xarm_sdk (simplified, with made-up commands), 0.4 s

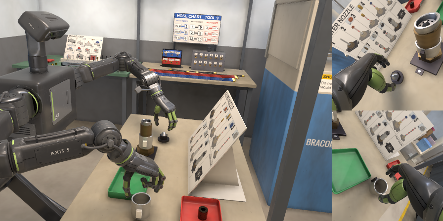R 479 -311 88, 0 0 -100, 86 51 0, 68, tips 15 5 124, 24 89 125, 6 89 125, -10 40 66, -21 39 60. L 491 175 83, 0 0 -100, -86 51 0, 59, tips 15 -10 124, 24 -84 125, 6 -84 125, -10 -40 66, -21 -39 60. Base. Camera 581 -942 572, -7 94 -35, 99 10 6
right.set_servo_cartesian([478.8, -311.1, 87.8, 179.9, -0.2, 120.6])
right.set_gripper_position(605)
right.move_thumb(15.1, 5.3, 124.3)
right.move_index(23.9, 88.6, 125.5)
right.move_middle(6.2, 88.6, 125.4)
right.move_ring(-9.8, 40.1, 66.2)
right.move_little(-21.1, 39.0, 59.7)
left.set_servo_cartesian([491.3, 174.7, 83.4, -179.7, -0.1, -120.3])
left.set_gripper_position(527)
left.move_thumb(14.9, -9.6, 124.1)
left.move_index(23.6, -84.1, 125.2)
left.move_middle(6.3, -84.2, 125.0)
left.move_ring(-9.8, -40.1, 66.1)
left.move_little(-21.4, -38.9, 59.6)
base.move(0.0, 0.0, 0.0)

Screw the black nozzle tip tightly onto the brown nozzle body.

right.set_servo_cartesian([477.6, -307.9, 64.2, 179.9, -0.3, 117.6])
right.set_gripper_position(665)
right.move_thumb(15.1, 1.3, 124.3)
right.move_index(23.9, 91.6, 125.5)
right.move_middle(6.2, 91.6, 125.4)
right.move_ring(-9.9, 40.1, 65.8)
right.move_little(-21.2, 39.1, 59.6)
left.set_servo_cartesian([491.2, 174.6, 83.5, -179.7, -0.2, -120.3])
left.set_gripper_position(524)
left.move_thumb(15.1, -9.6, 124.1)
left.move_index(23.6, -83.9, 125.2)
left.move_middle(5.9, -84.4, 125.2)
left.move_ring(-9.9, -40.1, 65.8)
left.move_little(-21.1, -39.0, 59.5)
